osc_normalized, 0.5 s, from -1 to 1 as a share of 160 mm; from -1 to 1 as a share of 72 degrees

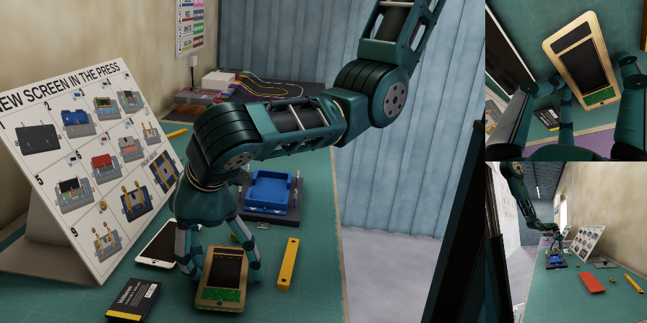R 394 235 21, 0 0 -100, -58 81 0, 54, tips 0 -11 153, 74 43 152, -9 5 153. Base. Camera 264 747 408, 14 -92 -37, -98 -17 5

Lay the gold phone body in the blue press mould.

[0.000, 0.000, 0.000, 0.000, 0.000, 0.000, 0.39, 0.000, 0.000, 0.000, -0.078, -0.048, 0.001, 0.000, 0.000, 0.000, 0.000, 0.000, 0.000]
